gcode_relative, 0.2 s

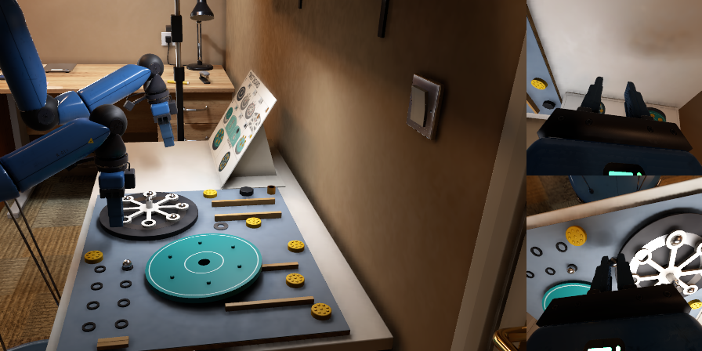R 346 -48 851, 0 -1 -100, -2 100 -1, 15. L 464 386 886, 20 1 -98, 0 100 0, 40. Base. Camera 474 -1076 1388, 18 90 -39, 98 -18 4

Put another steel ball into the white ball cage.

T1 G91 G1 X5.7 Y33.8 Z-3.4 A0.0 B0.0 C0.0 S0.1
